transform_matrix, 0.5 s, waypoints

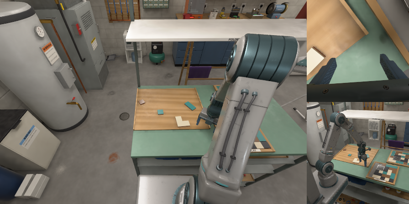R 433 -147 66, 0 0 -100, -53 -85 0, 88. Base. Camera 4 151 717, 69 1 -72, 2 -100 0
matrix: 0.851 -0.525 0.001 0.433 -0.525 -0.851 -0.004 -0.147 0.003 0.003 -1.000 0.066; gripper: 0.088
base: 0.000 0.000 0.000

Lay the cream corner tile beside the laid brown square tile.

matrix: 1.000 0.030 -0.002 0.483 0.030 -1.000 -0.002 -0.042 -0.002 0.002 -1.000 0.061
